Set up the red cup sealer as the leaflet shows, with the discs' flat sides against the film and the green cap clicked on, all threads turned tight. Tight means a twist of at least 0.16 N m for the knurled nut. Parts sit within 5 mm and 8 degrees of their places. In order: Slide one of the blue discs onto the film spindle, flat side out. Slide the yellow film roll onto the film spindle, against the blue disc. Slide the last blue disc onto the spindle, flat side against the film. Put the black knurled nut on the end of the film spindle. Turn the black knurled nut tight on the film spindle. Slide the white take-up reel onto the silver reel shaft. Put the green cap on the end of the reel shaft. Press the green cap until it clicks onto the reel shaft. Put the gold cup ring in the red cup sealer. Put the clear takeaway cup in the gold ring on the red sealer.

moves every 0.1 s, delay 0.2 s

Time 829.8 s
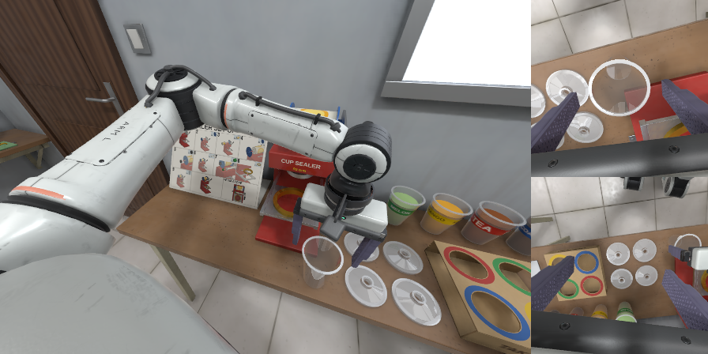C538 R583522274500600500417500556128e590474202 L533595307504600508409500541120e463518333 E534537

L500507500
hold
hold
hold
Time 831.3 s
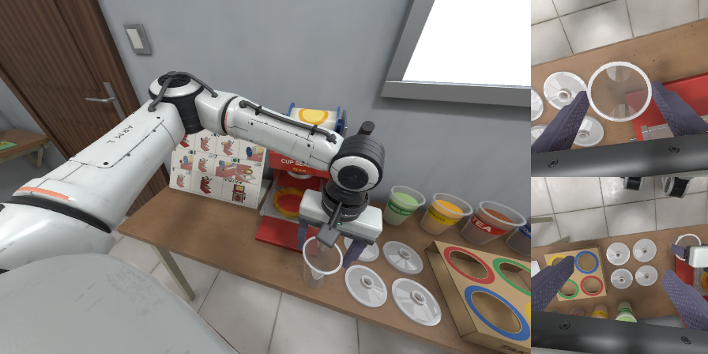C538 R583522274500600500417500556128e590474201 L533596307504600508408500540091e463519333 E534537

L494461488499490500500e496478494
L491454490498487501500e494473492
L490451497499487501500
L491451507499487500500
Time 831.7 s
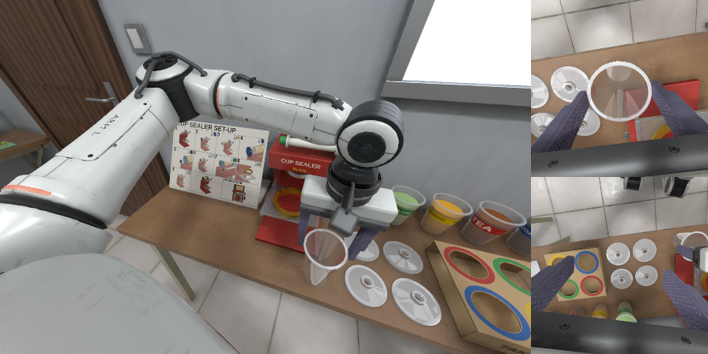C538 R583522274500600500417500556128e590474202 L531580303503600507404500527091e461510330 E534537

L491454517499487501500
L491459527500487501500
L491465534501488500500
L490474542501488500500
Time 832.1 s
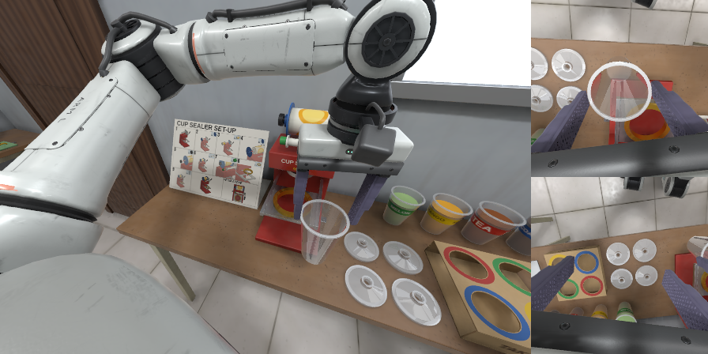C538 R583522274500600500417500556128e590474202 L527560310501600507400500507091e455502328 E534537

L490483547501489500500e488497499
L490493549501489500500
L491499548502490500500
L492505541502492501500
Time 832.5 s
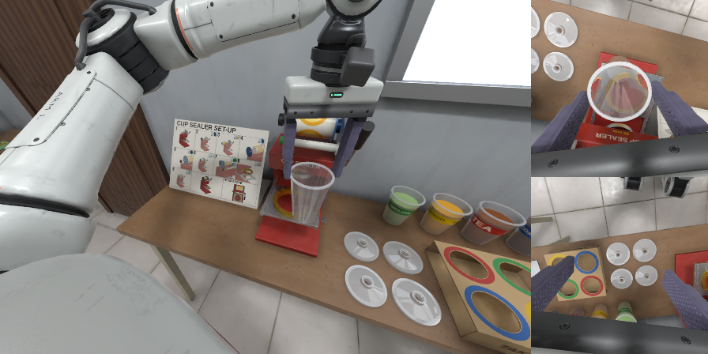C538 R583522274500600500417500556128e590474202 L522551330500600507401500489091e449502328 E534537

L495509528501494500500
L498508515501496500500
hold
L500501500
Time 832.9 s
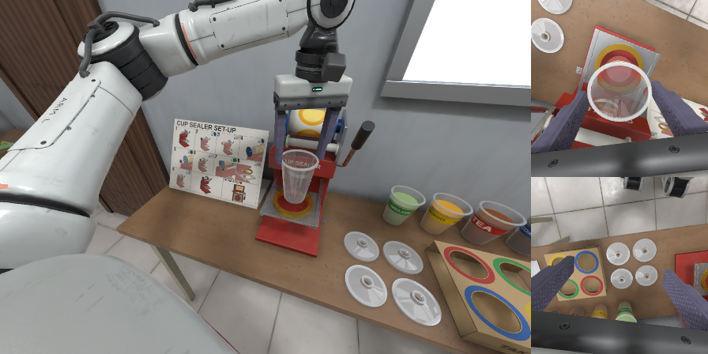C538 R583522274500600500417500556128e590474201 L519554343498600508402500480091e448504329 E534537

hold
L500500500
L501503501
L501509501
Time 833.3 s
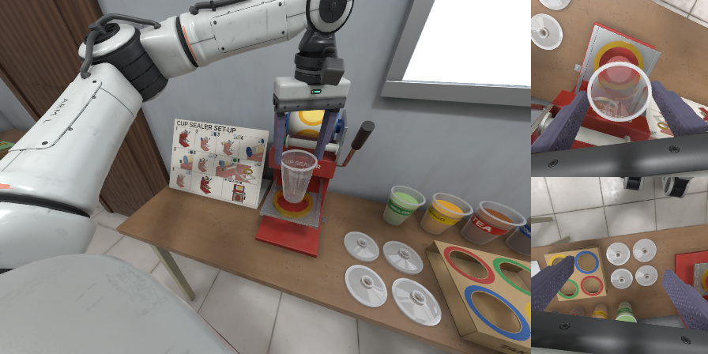C538 R583522274500600500417500556128e590474202 L519554344498600509402500480091e448505329 E534537

L501515500500500501500
L500519500
L500523500
L500527500e496508503
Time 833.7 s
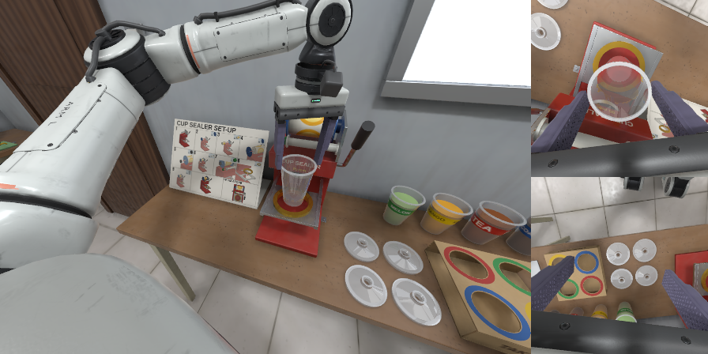C538 R583522274500600500417500556128e590474202 L520560344497600509402499480091e448507331 E534537

L500533500e496510504
L500538500e497516506
L500539500e497515505
L500535500
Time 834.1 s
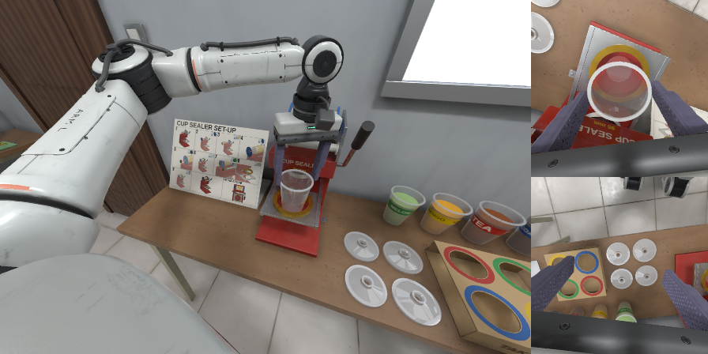C538 R583522274500600500417500556128e590474202 L520575344497600509402499479091e447513333 E534537

L500528500
L500519500
L500511500
hold
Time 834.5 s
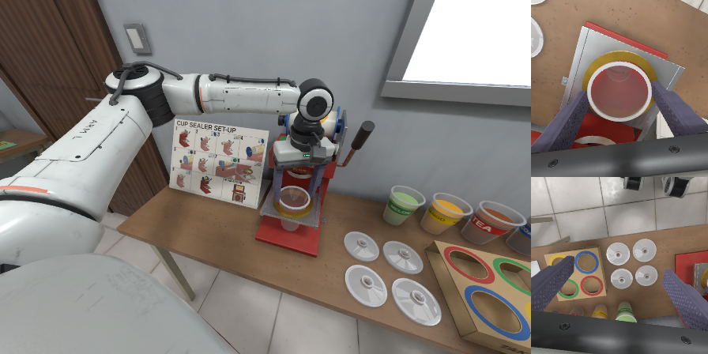C538 R583522274500600500417500556128e590474201 L520588344497600509402499480091e446518334 E534537

hold
hold
L500499500500500500521
hold
L500500500
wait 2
